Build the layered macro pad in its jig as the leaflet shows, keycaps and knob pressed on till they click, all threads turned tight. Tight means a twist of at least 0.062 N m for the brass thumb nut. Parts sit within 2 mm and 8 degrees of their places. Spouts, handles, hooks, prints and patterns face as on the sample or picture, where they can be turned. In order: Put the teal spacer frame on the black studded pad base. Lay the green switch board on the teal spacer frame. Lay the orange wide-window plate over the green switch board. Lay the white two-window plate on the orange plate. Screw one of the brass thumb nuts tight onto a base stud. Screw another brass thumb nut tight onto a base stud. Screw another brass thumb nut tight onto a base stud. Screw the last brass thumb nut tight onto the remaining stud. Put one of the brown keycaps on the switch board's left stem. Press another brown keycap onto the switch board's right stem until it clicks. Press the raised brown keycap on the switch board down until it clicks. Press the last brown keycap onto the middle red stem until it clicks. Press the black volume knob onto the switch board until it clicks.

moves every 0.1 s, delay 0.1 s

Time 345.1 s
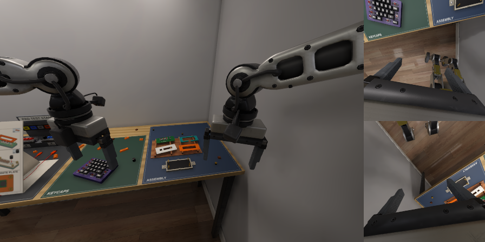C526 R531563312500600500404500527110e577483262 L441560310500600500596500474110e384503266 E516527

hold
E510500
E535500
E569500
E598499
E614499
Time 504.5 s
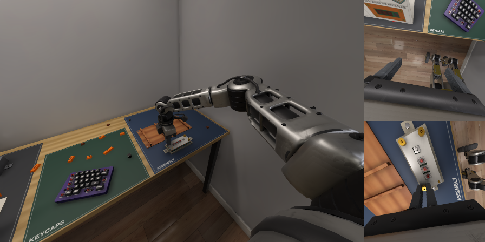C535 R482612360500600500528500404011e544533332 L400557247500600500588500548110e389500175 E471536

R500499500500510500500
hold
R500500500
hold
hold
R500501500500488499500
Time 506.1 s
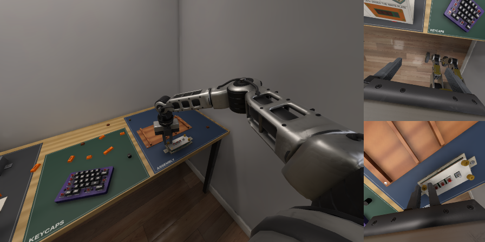C535 R482612360501600500589499545019e544535332 L400556247500600500588500548110e389500175 E471536

R500500500500441500500e500498500
R500500500499441500500
R499500500499441500500
R500500500500441501500
R500500500500441501500
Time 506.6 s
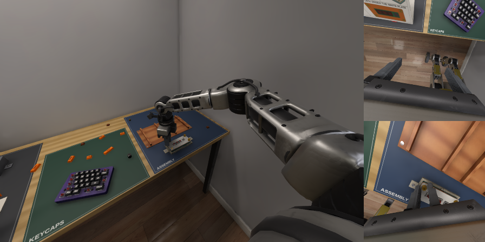C535 R482612360500600500500500600019e544535332 L400557247500600500588500548110e389500175 E471536

R500500500500441500500
R500500500500441500500
R500500500500441500500
R500500500500441500500
R500500500500441500500e500498500
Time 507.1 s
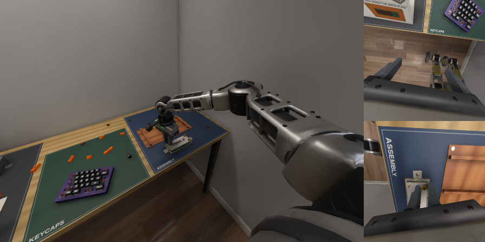C535 R482612360500600500411500545019e545537331 L400557247500600500588500548110e389500175 E471536

R500500500500441500500
R500500500500441500500
R500500500499443499500
R500500500500453499500
R499500499500466500488
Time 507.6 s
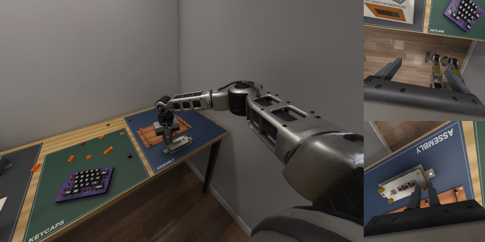C535 R482612360501600500415500447019e545537331 L400556247500600500588500548110e389500175 E471536

R500500500500482500500
hold
hold
R500500500500502500500
R500500500500512500500
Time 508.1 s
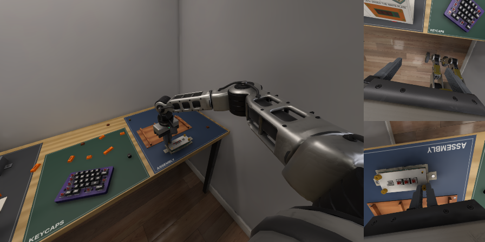C535 R482612360501600500424500435011e545537331 L400556247500600500588500548110e389500175 E471536

R500500500500525500500
R500500500500541500500
R500500500500553500500e499496500
R500500500500558500500
R500500500500559500500
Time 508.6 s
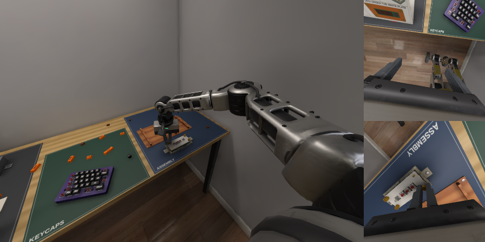C535 R482612360500600500400500507011e544536331 L400557247500600500588500548110e389500175 E471536

R500500500500559500500
R500500500500559500500
R500500500501559500500
R500500500501559500500
R500500500500559500500e500497500
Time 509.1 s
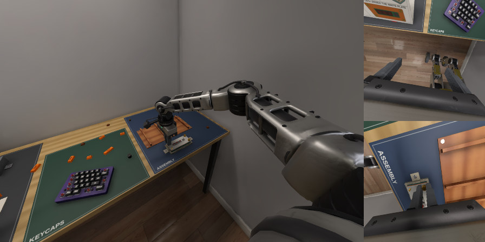C535 R482612360500600500461500592011e545536331 L400557247500600500588500548110e389500175 E471536

R500500500500559500500
R500500500500559500500
R500500500500559500500
R500500500500559499500
R500500500500559499500e497495500
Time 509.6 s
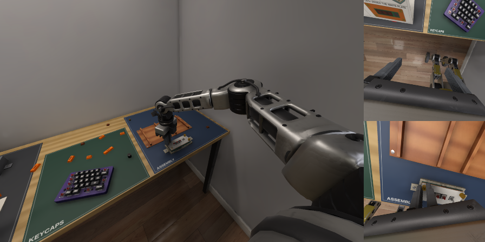C535 R482612360500600500565500576011e544535332 L400556247500600500588500548110e389500175 E471536

R500500500500559500500
R500500500501559500500
R500500500500559499500
R500500500500559500500
R500500500500559500500
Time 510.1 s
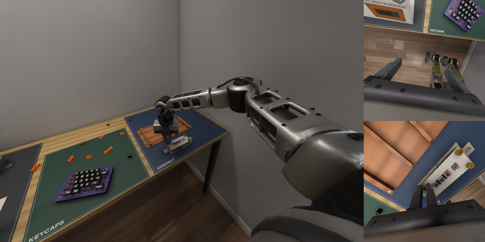C535 R482612360500600500597500476011e544534332 L400556247500600500588500548110e389500175 E471536

R500500500500559500500
R500500500500559499500e498495500
R500500500500557499500
R500500500500547500500
R500500500500534500510
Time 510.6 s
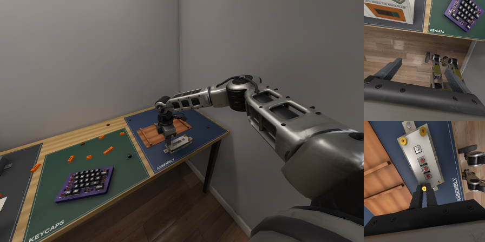C535 R482612360500600500530500404011e543532332 L400557247500600500588500548110e389500175 E471536

R500500500500519500507
hold
hold
hold
hold
R501499500500487500500
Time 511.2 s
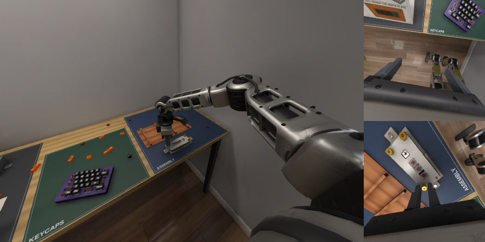C535 R482612360500600500513500401018e543532332 L400557247500600500588500548110e389500175 E471536

R501499500500473500500
R500500499500459500500
R500500500500448500500
R500500500500442500500
R500500500500441500500
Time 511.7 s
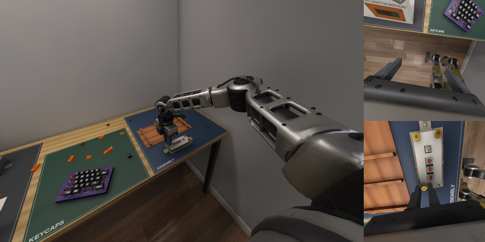C535 R482612360500600500580500440018e544533332 L400556247500600500588500548110e389500175 E471536

R500500500500441500500e500499500
R500500500500441500500
R500500500500441500500
R500500500500441500500
R500500500500441500500
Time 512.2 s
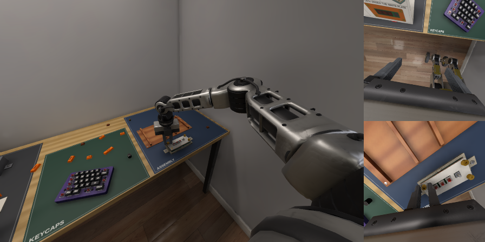C535 R482612360500600500590500545018e544534332 L400557247500600500588500548110e389500175 E471536

R500500500500441500500
R500500500500441500500
R500500500500441500500
R500500500500441500500
R500500500500441500500e500498500
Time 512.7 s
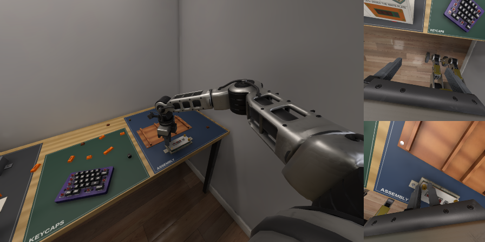C535 R482612360500600500500500600018e545536332 L400557247500600500588500548110e389500175 E471536

R500500500499441500500
R499500500499441500500
R500500500500441500500
R500500500500441500500
R500500500500441500500
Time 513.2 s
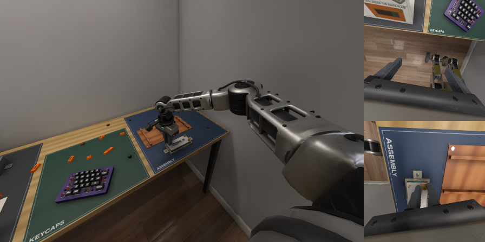C535 R482612360500600500411500545018e545536332 L400557247500600500588500548110e389500175 E471536

R500500500500441500500
R500500500500441500500
R500500500500443500500
R500500500500453500500
R501500500500466500488e498497501
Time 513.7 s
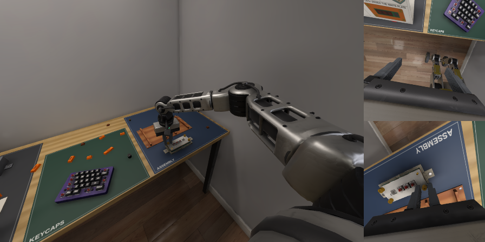C535 R482612360500600500415500447018e545537331 L400557247500600500588500548110e389500175 E471536

R500500500500482500500
R500500500500494500500
hold
R500500500500502500500
R500500500500512500500
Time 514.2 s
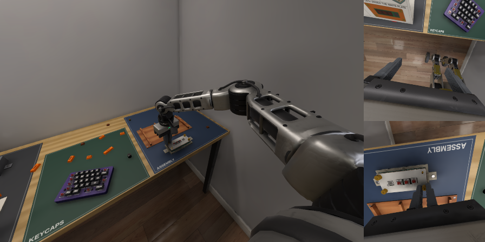C535 R482612360500600500424500435011e545536332 L400556247500600500588500548110e389500175 E471536

R500500500500525500500
R500500500500541500500
R500500500500553500500
R500500500500558500500
R500500500500559500500
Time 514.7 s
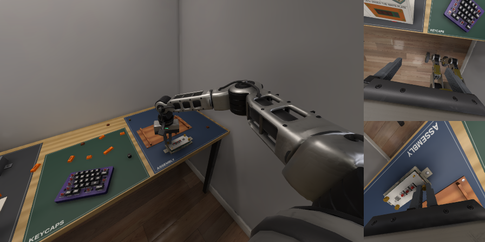C535 R482612360500600500400500507011e545536332 L400556247500600500588500548110e389500175 E471536

R500500500500559500500
R501500500500559500500e497496501
R501500500500559500500
R501500500500559500500
R501500501500559499500
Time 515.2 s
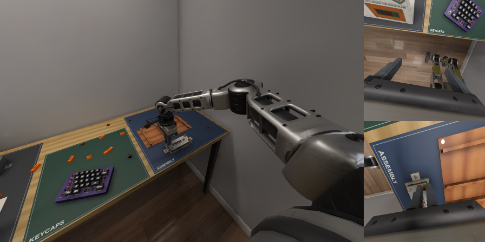C535 R482612359500600500461500592011e545535332 L400557247500600500588500548110e389500175 E471536

R501500500500559499500
R501500500500559500500
R501500500500559500500
R501500500500559500500
R501500500500559499500e498496500
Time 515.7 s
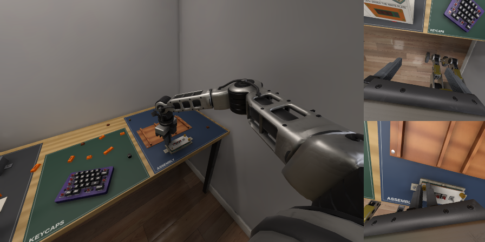C535 R482612360500600500565500576011e545535332 L400557247500600500588500548110e389500175 E471536

R501500500500559499500
R501500499500559500500
R500500499500559500500
R500500499500559499500
R500500499500559499500
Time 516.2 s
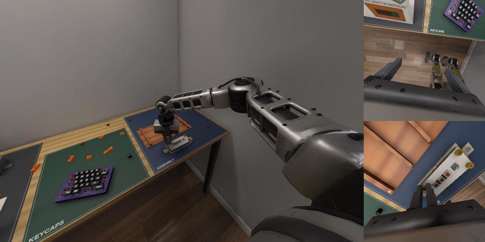C535 R482612360500600500597500476011e544534332 L400556247500600500588500548110e389500175 E471536

R500500499500559500500e498495500 Le500500501
R500500500500559500500
R500500500500557500500
R500500500500547500500
R500500500500534500510
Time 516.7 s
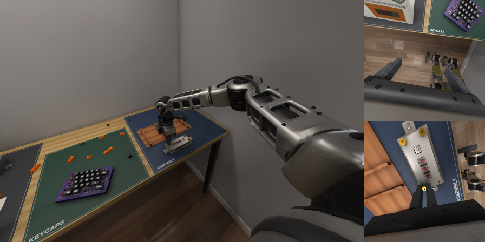C535 R482612360500600500530500404011e544532332 L400556247500600500588500548110e389500175 E471536

R500500500500518500508
R500500500500506500500
hold
hold
hold
R500499500500488500500
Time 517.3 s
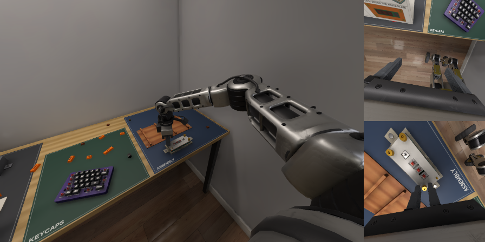C535 R482612360500600500514500401019e544532332 L400556247500600500588500548110e389500175 E471536

R499499500500474500500
R499500500500459500500
R500500501500447500500
R501500501500442500500
R500500500500441500500
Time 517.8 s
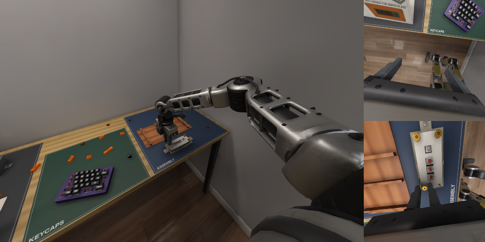C535 R482612360500600500580500440019e544534332 L400556247500600500588500548110e389500175 E471536

R499500499500441500500e500500500
R500500500500441500500
R500500500500441500500
R500500500500441500500
R500500500500441500500
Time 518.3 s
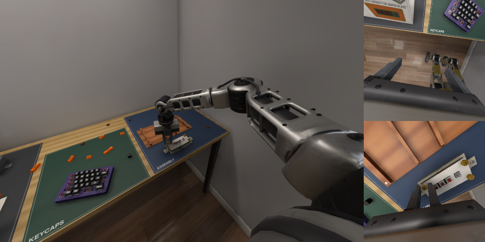C535 R482612360500600500590500545019e544534332 L400556247500600500588500548110e389500175 E471536

R500500500500441500500
R500500500500441500500e500499500
R500500500500441500500
R500500500500441500500
R500500500500441500500
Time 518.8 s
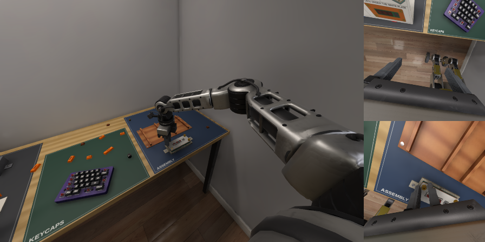C535 R482612360500600500501500600019e545535332 L400557247500600500588500548110e389500175 E471536

R500500500500441500500
R500500500500441500500
R500500500500441500500
R500500500500441500500
R500500500500441500500e497498501
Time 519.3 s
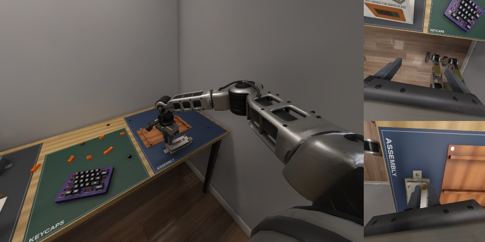C535 R482612360500600500411500545019e545537332 L400557247500600500588500548110e389500175 E471536

R500500500500441499500
R500500500500441500500
R500500500500443500500
R500500500500453500500
R500500500500466500487
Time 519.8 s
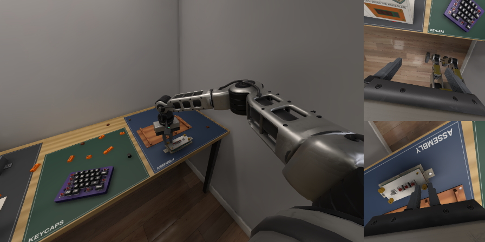C535 R482611360500600500415500447019e545536332 L400556247500600500588500548110e389500175 E471536

R500500500500482500500
hold
R500500500500499500500
R500500500500502500500
R500500500500512500500
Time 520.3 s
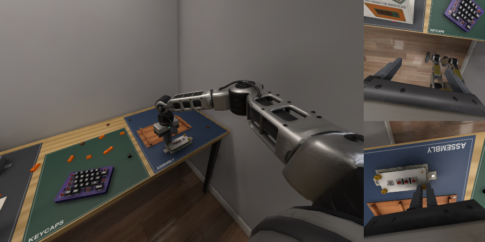C535 R482611360500600500424500435011e545536332 L400556247500600500588500548110e389500175 E471536

R500501500500525500500
R500501500500541500500
R500501500500553500500
R500501500500558500500e499498500
R500500500500559500500
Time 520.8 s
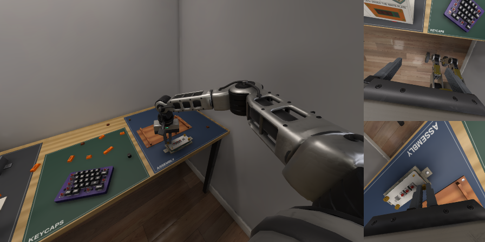C535 R482612360500600500400500507011e545536332 L400556247500600500588500548110e389500175 E471536

R500500500500559500500
R500500500500559500500
R500500500500559500500e499496500
R500500500500559500500
R500500500500559500500
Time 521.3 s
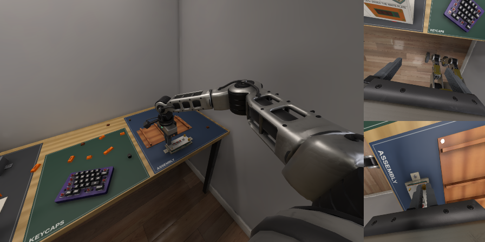C535 R482612360500600500462500592011e545535332 L400557247500600500588500548110e389500175 E471536

R500500500500559500500
R499500500500559500500
R499500500500559500500
R500500500500559500500e499495500
R500500500500559500500
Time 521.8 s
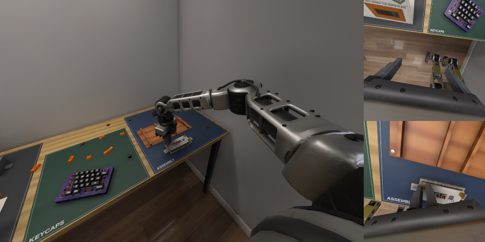C535 R482612360500600500565500576011e544535332 L400557247500600500588500548110e389500175 E471536

R500500500500559500500
R500500500500559500500
R500500500500559500500
R500500500500559500500
R500500500500559500500
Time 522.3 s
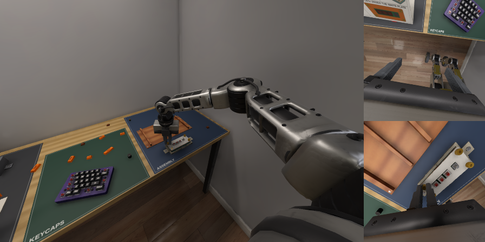C535 R482612360500600500597500476011e544534332 L400557247500600500588500548110e389500175 E471536

R500500500500559500500
R500500500500559500500e498495500 Le500501500
R500500500500557499500
R500500500500547499500
R500500500500534500510
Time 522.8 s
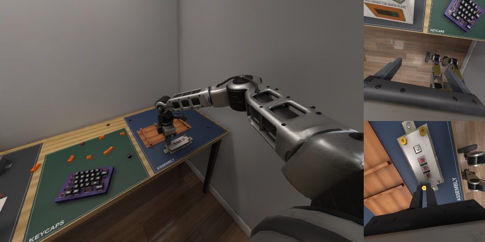C535 R482612360500600500529500404011e543532332 L400557247500600500588500548110e389500175 E471536

R501500500500518500508
R501500500500506500500
hold
hold
hold
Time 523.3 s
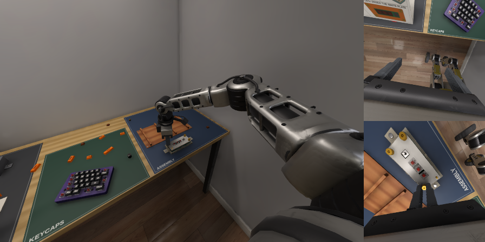C535 R482612360500600500513500401019e543532332 L400557247500600500588500548110e389500175 E471536

hold
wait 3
R499500500500488500500
R499500500500474500500
R500500500500459500500
R500500500500447500500
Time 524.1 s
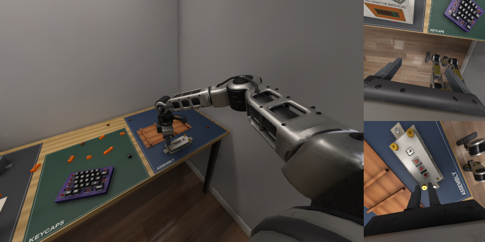C535 R482612360500600500539500408019e544533332 L400557247500600500588500548110e389500175 E471536

R500500500500442500500
R500500500500441500500
R500500500500441500500
R500500500500441500500
R500500500500441500500e500499500
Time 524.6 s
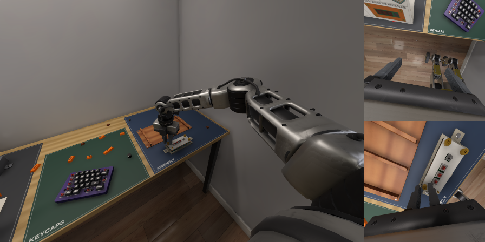C535 R482612360500600500600500491019e544535332 L400557247500600500588500548110e389500175 E471536

R500500500500441500500
R500500500500441500500
R500500500500441500500
R500500500500441500500
R500500500500441500500
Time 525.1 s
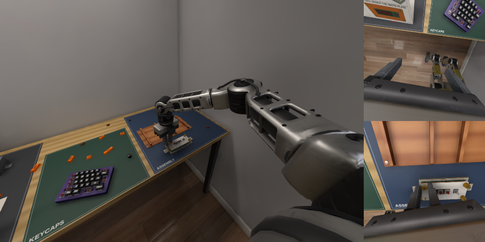C535 R482612360500600500553500585019e544535332 L400557247500600500588500548110e389500175 E471536

R500500500500441500500
R500500500500441500500
R500500500500441500500e500498500
R500500500499441500500
R499500500499441500500
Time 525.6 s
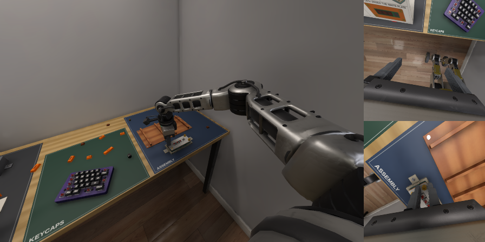C535 R482612360500600500448500585019e545536332 L400557247500600500588500548110e389500175 E471536

R500500500500441500500
R500500500500441500500
R500500500500441500500
R500500500500441500500
R500500500500443500500
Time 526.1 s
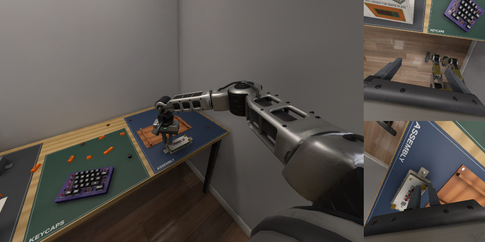C535 R482612360500600500400500492019e545537331 L400557247500600500588500548110e389500175 E471536

R500500500500453500500
R500500500500466500488
R500500500500482500500
R500500500500494500500
hold
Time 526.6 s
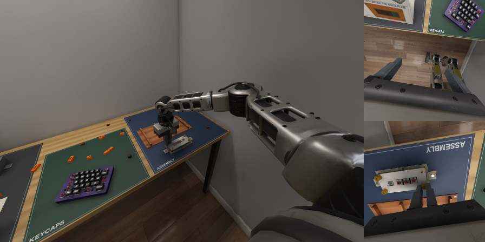C535 R482612360500600500425500434011e545538331 L400557247500600500588500548110e389500175 E471536

R500500500500502500500
R500501500500512500500e499495500
R500501500500525500500
R500501500500541500500
R500501500500553500500
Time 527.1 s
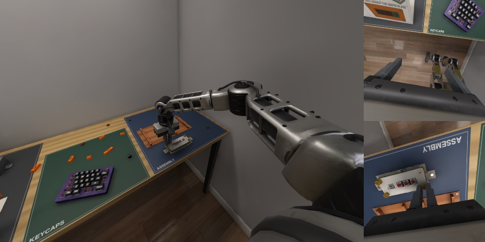C535 R482612360500600500410500456011e545536332 L400557247500600500588500548110e389500175 E471536

R500501500500558500500
R500501500500559500500
R500501500500559500500
R500501500500559500500
R500501500500559500500
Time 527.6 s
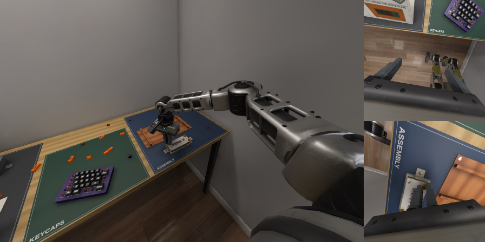C535 R482612360500600500419500558011e545536332 L400557247500600500588500548110e389500175 E471536

R499501500500559500500e499498500
R499501500500559500500
R499501500500559500500
R499501500500559500500
R499501500500559500500
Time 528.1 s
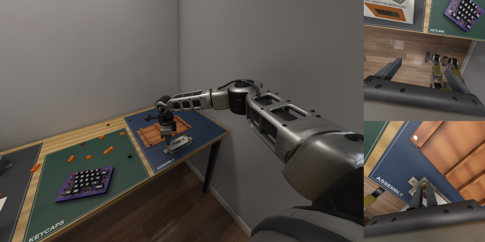C535 R482612360500600500516500599011e544535332 L400556247500600500588500548110e389500175 E471536

R499501500501559500500e499497500
R500500501501559500500
R500500501500559500500
R500500501500559500500
R500500501500559500500e499496500
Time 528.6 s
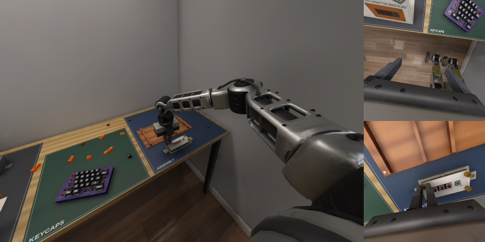C535 R482612360500600500595500530011e544535332 L400557247500600500588500548110e389500175 E471536

R500500501500559500500
R500500501500559500500
R500500501501559500500
R500500501501559500500
R500500500500557500500
